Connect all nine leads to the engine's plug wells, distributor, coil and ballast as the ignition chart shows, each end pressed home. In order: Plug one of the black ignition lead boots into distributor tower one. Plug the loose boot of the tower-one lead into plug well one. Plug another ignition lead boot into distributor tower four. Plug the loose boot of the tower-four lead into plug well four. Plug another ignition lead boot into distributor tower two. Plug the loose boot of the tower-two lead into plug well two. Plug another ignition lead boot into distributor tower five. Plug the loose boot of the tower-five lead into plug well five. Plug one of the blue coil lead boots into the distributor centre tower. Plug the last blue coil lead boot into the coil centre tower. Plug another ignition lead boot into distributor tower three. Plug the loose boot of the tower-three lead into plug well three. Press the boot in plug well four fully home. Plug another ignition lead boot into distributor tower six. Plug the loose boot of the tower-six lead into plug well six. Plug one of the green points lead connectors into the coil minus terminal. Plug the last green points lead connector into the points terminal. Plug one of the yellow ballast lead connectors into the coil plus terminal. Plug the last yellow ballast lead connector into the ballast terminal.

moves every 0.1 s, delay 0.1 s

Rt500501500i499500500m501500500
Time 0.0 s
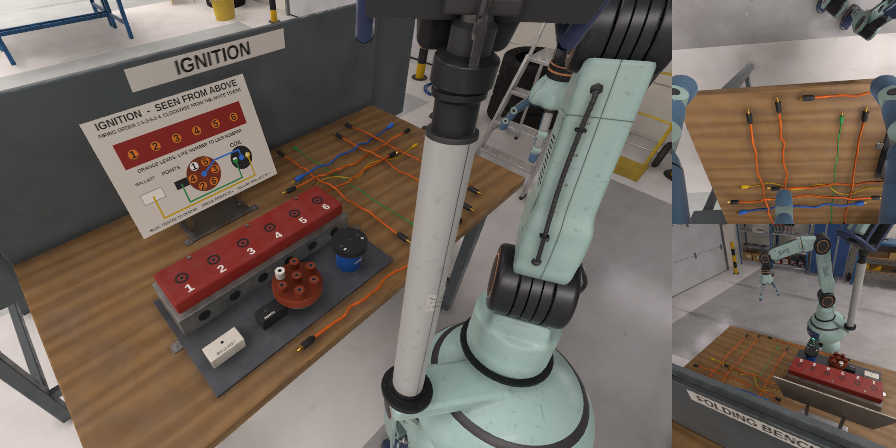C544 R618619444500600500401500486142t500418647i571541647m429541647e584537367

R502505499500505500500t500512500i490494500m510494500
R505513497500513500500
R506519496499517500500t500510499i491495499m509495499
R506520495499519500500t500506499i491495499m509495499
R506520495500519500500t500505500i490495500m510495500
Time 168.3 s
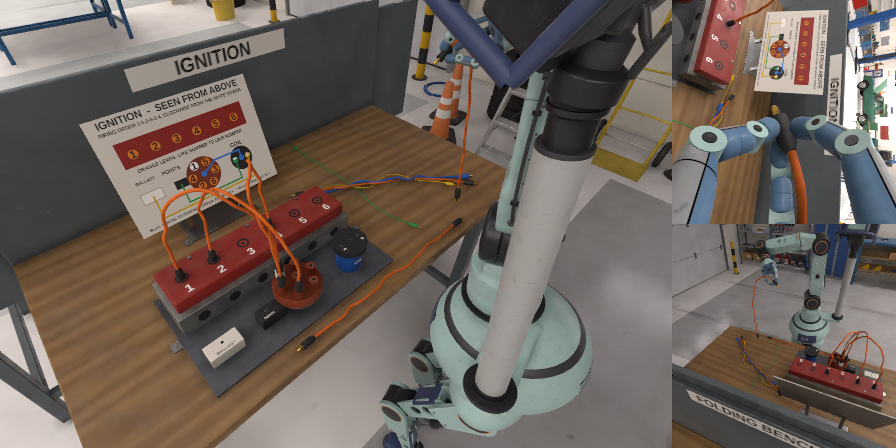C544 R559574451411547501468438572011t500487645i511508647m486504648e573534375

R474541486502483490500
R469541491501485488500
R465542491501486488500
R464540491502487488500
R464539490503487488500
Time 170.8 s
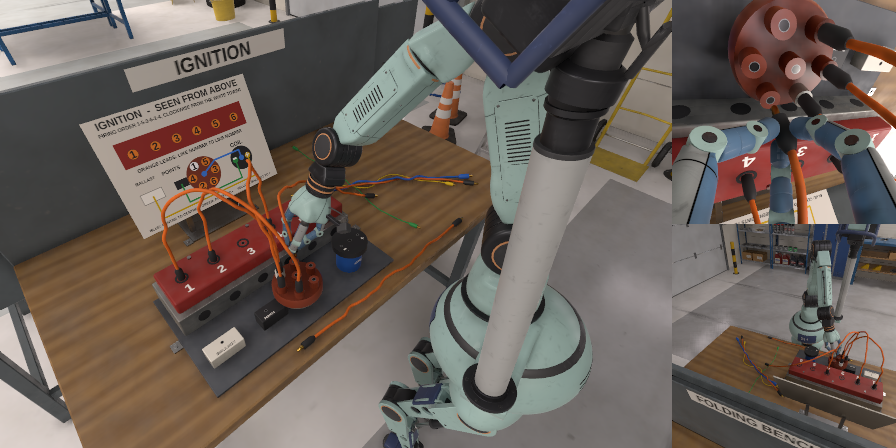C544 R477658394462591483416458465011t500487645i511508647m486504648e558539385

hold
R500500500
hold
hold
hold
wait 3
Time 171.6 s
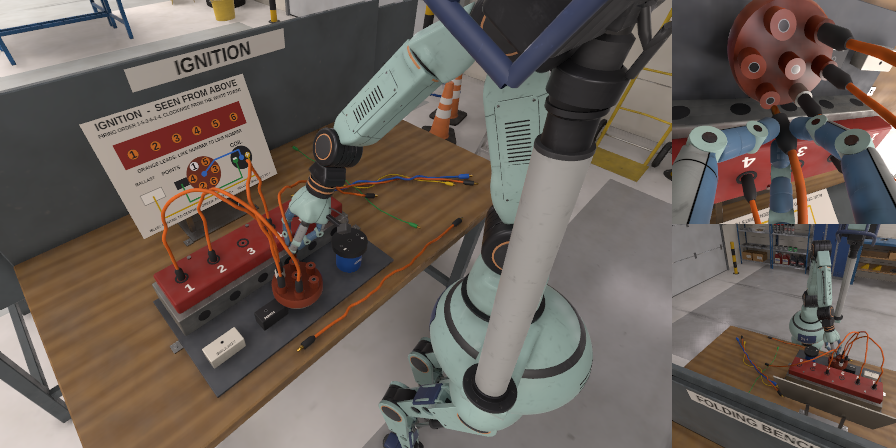C544 R477658394461591483416458466011t500487645i511508647m486504648e558539385

hold
hold
hold
hold
hold
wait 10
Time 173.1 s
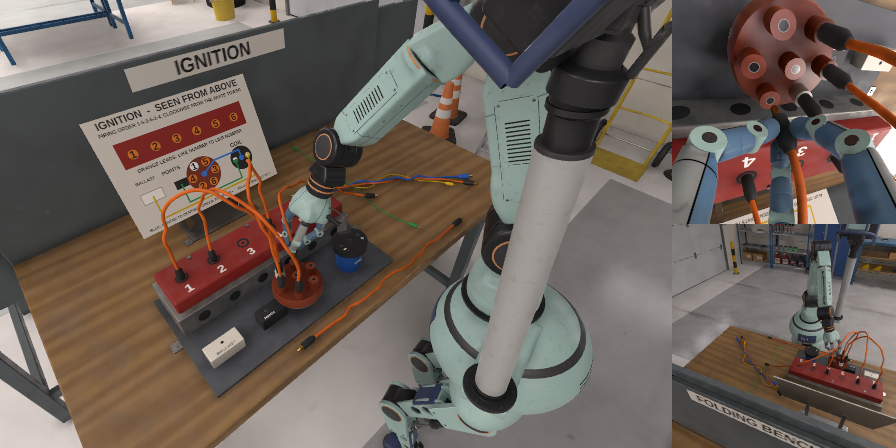C544 R477658394461591483416458466011t500487645i511508647m486504648e558539385

R500502498505500504500
R500505497508500508500
R501506496509500509500
R502506498509500508500
R502506499506500504500
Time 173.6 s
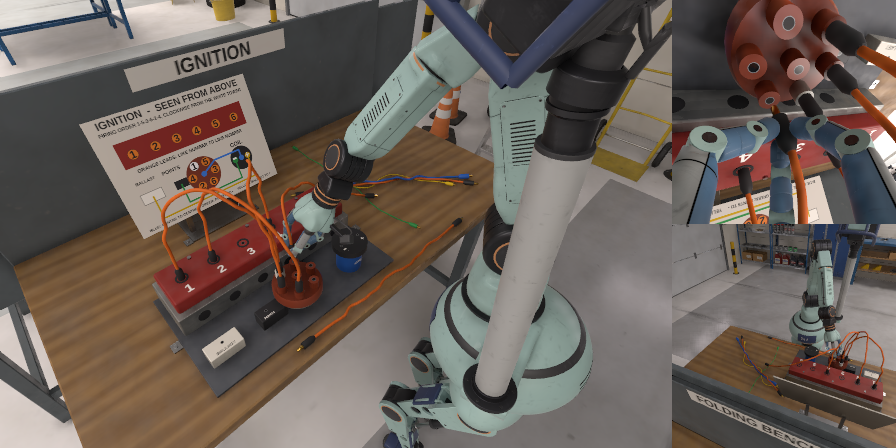C544 R477660393452587493421453461011t500487645i511508647m486504648e559538383

R502505500
R501505500
R500505500
R500504500
R500503500
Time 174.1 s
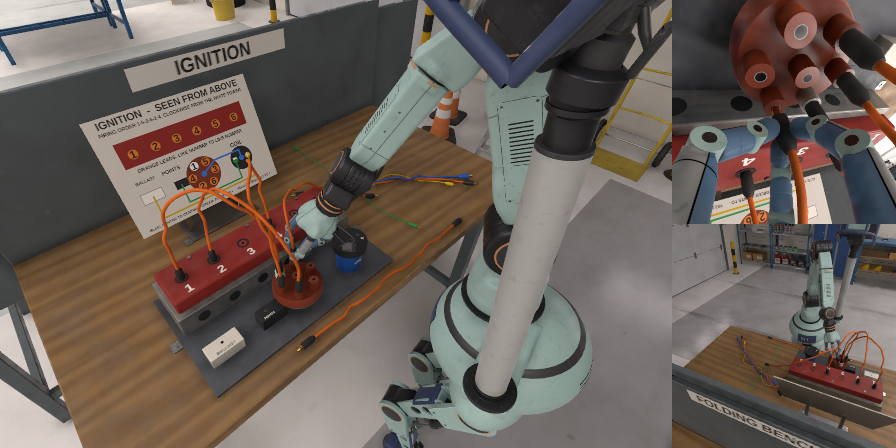C544 R477663393450586496422453459011t500487645i511508647m486504648e558539383

hold
hold
R500504500
R500506500
R501508500
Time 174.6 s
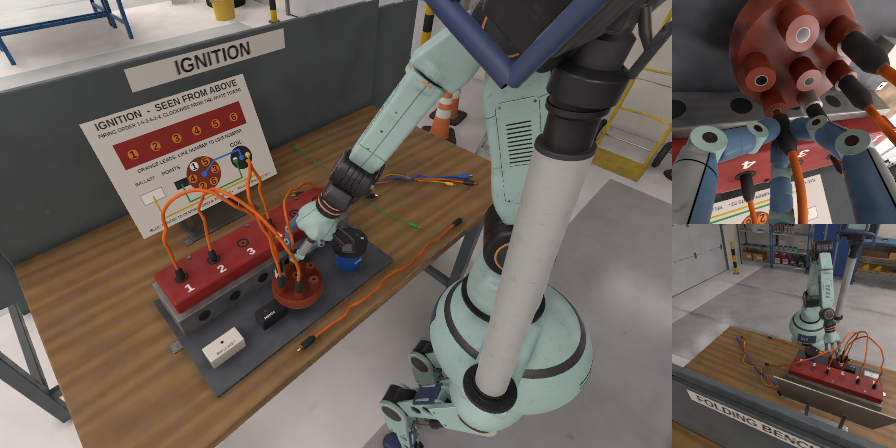C544 R477664393449586496422452459011t500487645i511508647m486505648e557539384

R501508500
R501508500
R500510500
R500511500
R500510500
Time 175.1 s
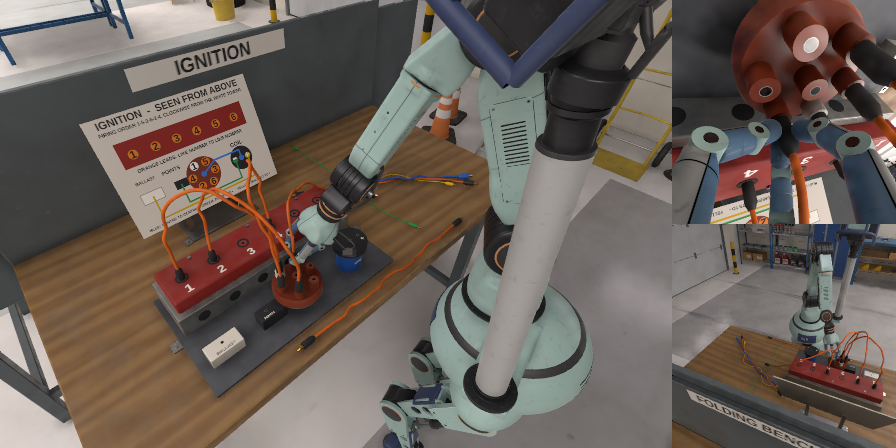C544 R477667393449586496422452459011t500489644i510510647m485505648e554540384

R500509500
hold
hold
hold
R500504500
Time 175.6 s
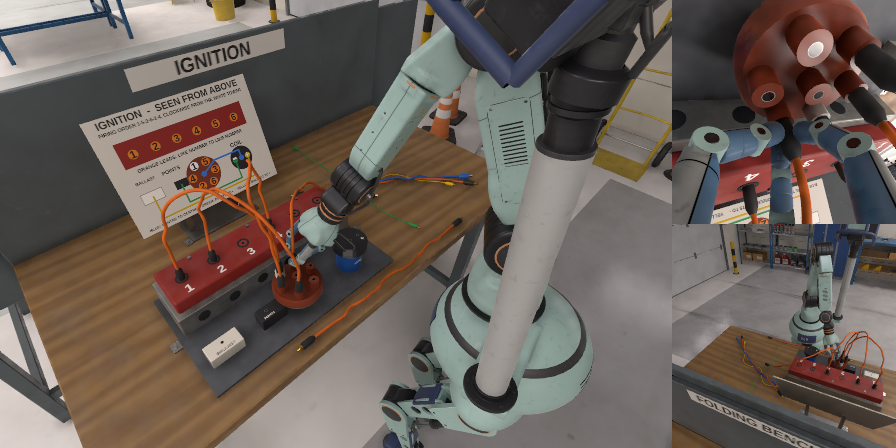C544 R477668393448586496423451459010t500492643i509512647m485505649e553540385

R499501500
R499499500
R500498500
R500498500
hold
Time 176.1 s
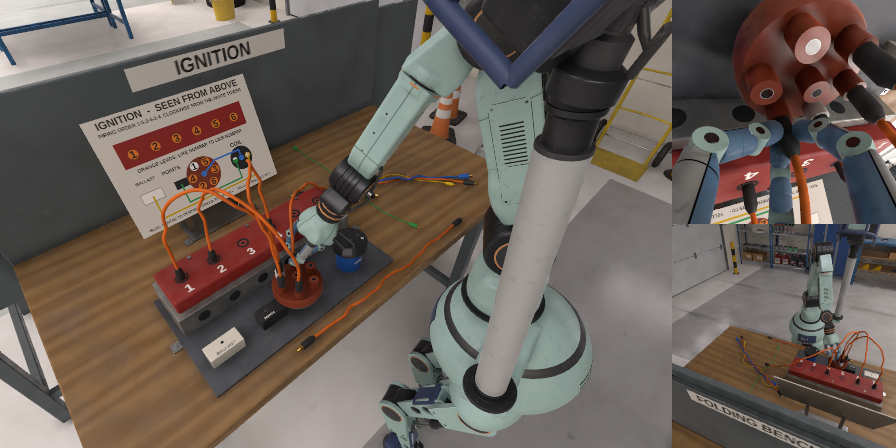C544 R477667393449586496422452459010t500490644i510511647m485504649e554540384

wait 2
Rt500504498i486488491m518493489
Rt500495501i499495496m506501495
Rt500489503i507500499m497506498
Rt500489503i509501499m496507498
Rt500492502i508502500m496507499
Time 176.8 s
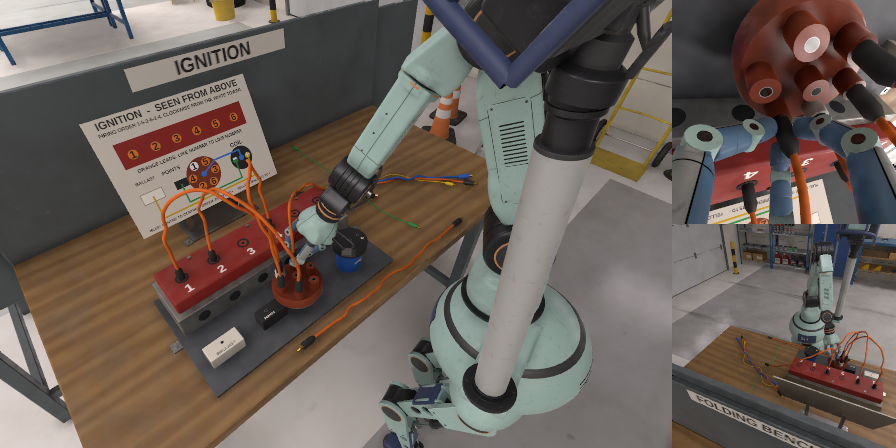C544 R477667393449586496422452459019t500482646i514510646m483507647e554540384

Rt500497500i504501500m497505499
Rm498504500
Rt500501500
R504496500i499500500
R508492501
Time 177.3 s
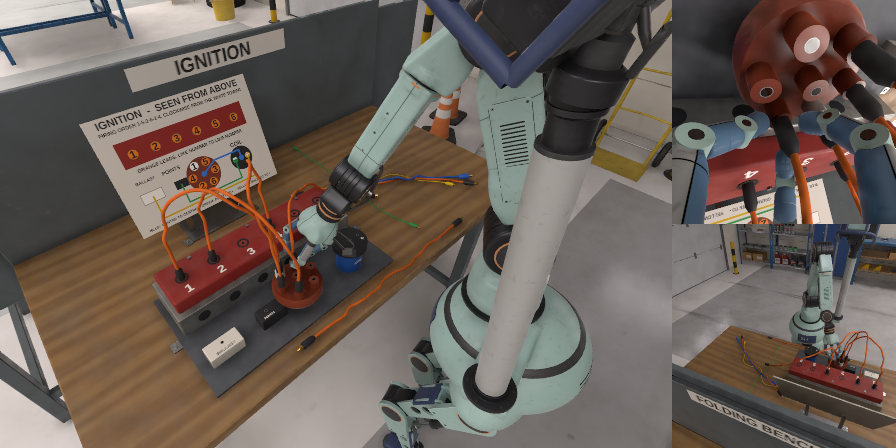C544 R478666393449586496422452459029t500478647i520511646m480513646e555539384

R513486503m499500501
R516482504m500499501
R518480504
R517483503500500500500m501499500
R511490502m501499500
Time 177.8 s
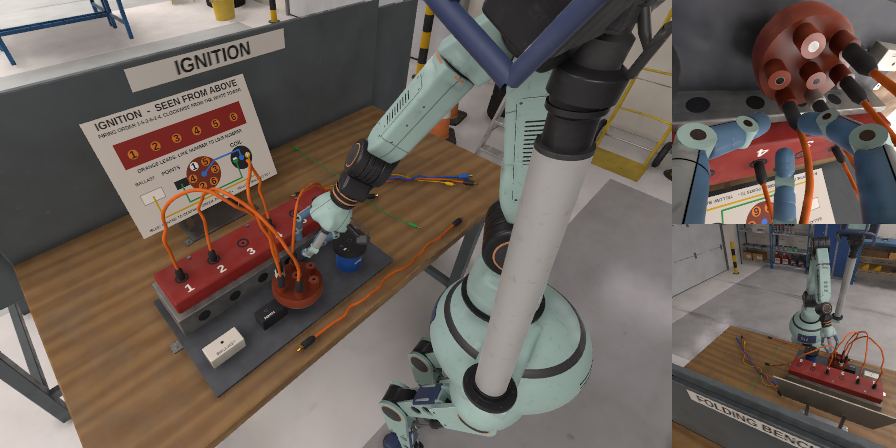C544 R486658395449586496422452459028t500478647i519511646m480513647e566536381

Rm501499500
Rm501499500
hold
hold
R500500500
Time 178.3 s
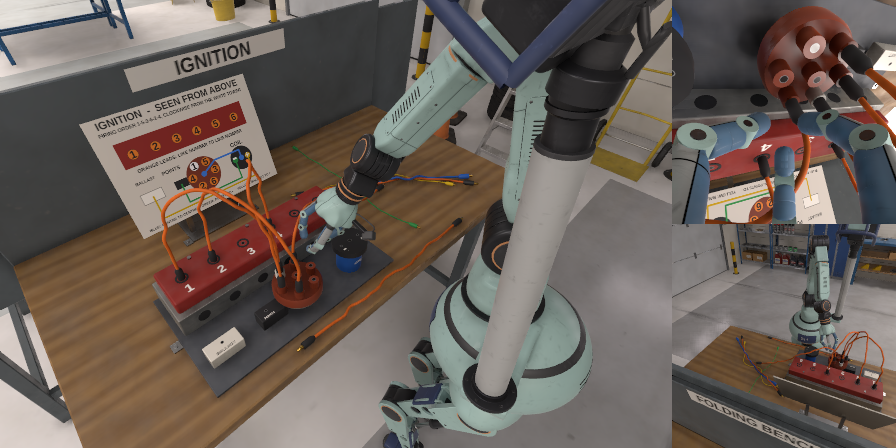C544 R487656395449586496422452459027t500478647i519511646m481511647e571535380

hold
hold
hold
hold
R509490506501498500500t500492500i507504500m493503500
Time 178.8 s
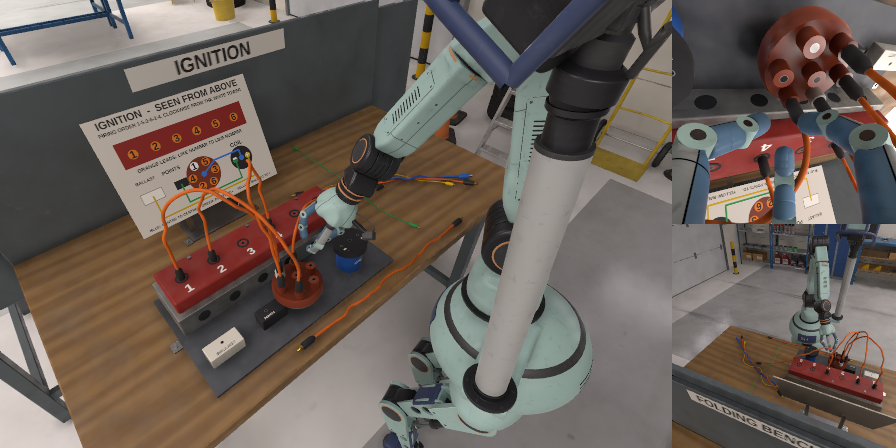C544 R487656395449586496422452459027t500478647i519511646m481511647e571535380

R519482514501496498500
R524485528502494495500
R524494541504491492500
R520501548504492490500m499501500
R517506551503495490500
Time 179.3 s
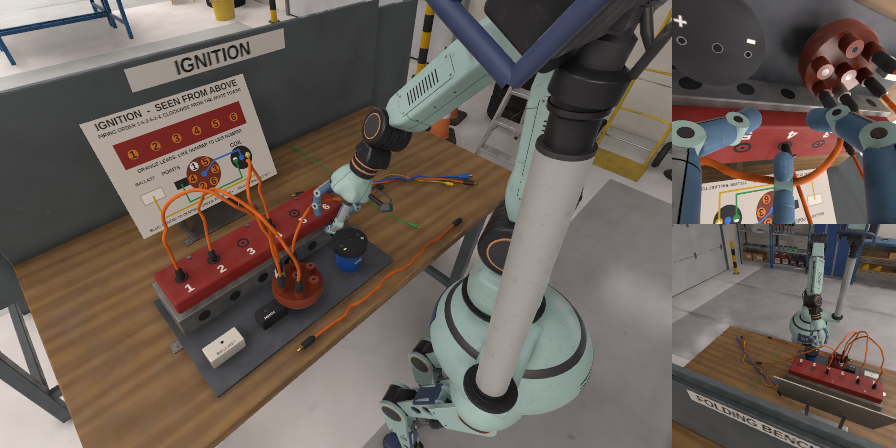C544 R498651409457590494424460449043t500470647i525515646m474514647e577534377

R516509552503497490500
R514510552503497491500
R513512552503497491500
R513513551503496492500
R511512551503495492500
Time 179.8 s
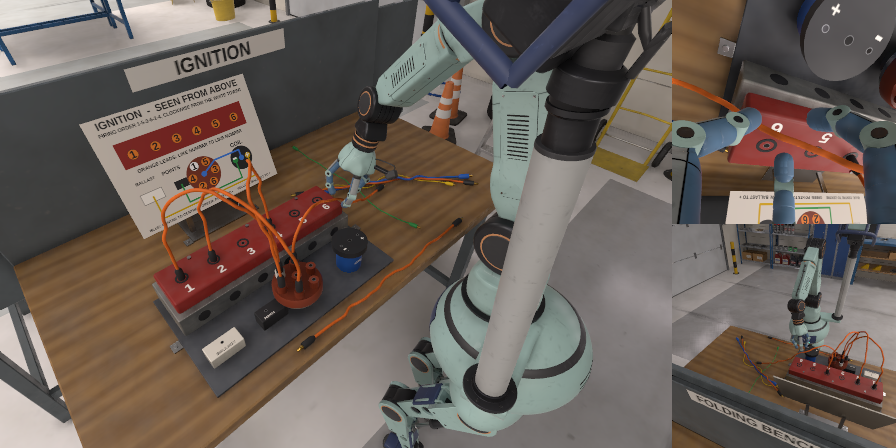C544 R507656437473596496422475442043t500470647i526515646m474515647e566537388

R509512551503495492500
R508513552503495493500
R507514552503495493500
R507514552503495493500
R507515551503495494500
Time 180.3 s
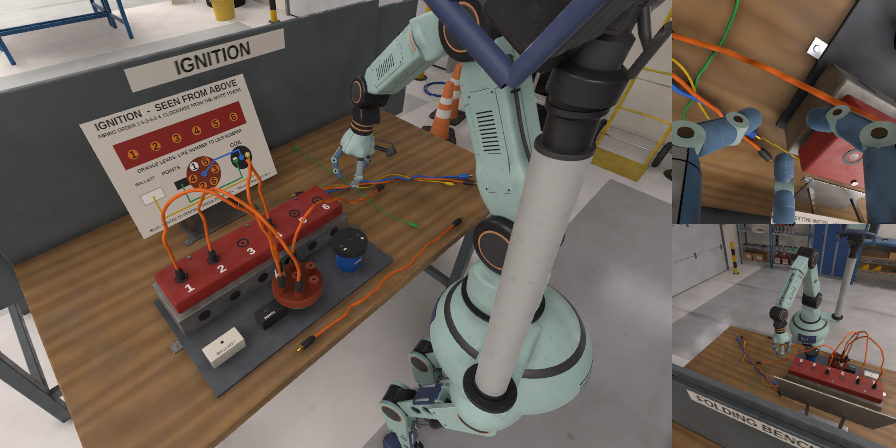C544 R512663468488599498427489433043t500470647i526515646m474515647e555548410

R508516551503494494500
R509516551503495493500
R510516549504495493500
R511517546504495494500
R510515537503496495500
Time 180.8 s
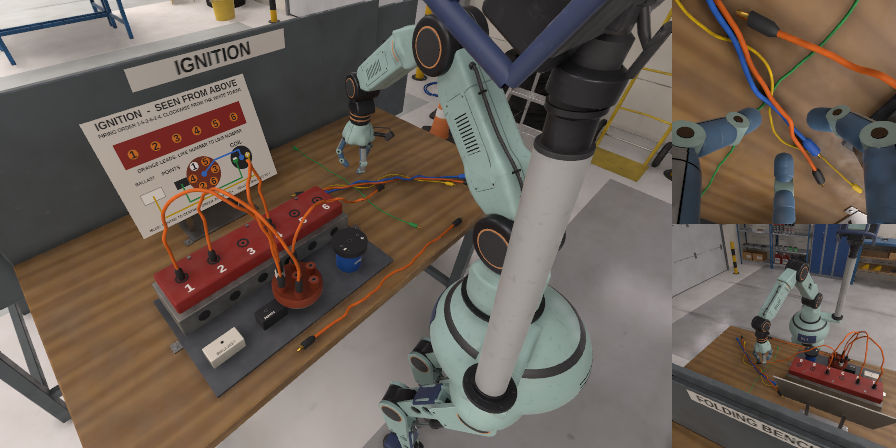C544 R517671492499600501432500426043t500470647i526515646m474515647e551559425

R508511527502498496500
R504506514
R501502505
R500500501501499500500
hold
